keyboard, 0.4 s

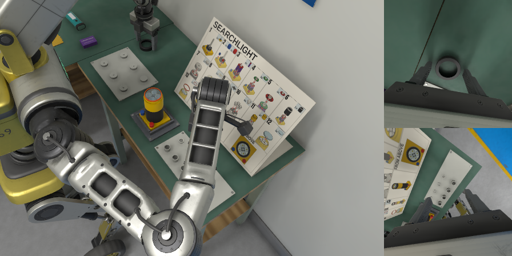R 73 677 405, 0 100 0, -15 0 -99, 80. L -135 837 982, 0 100 0, 80 0 -60, 76. Base. Camera 860, 5 83 56, 100 -6 0

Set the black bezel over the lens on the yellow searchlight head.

L> f7
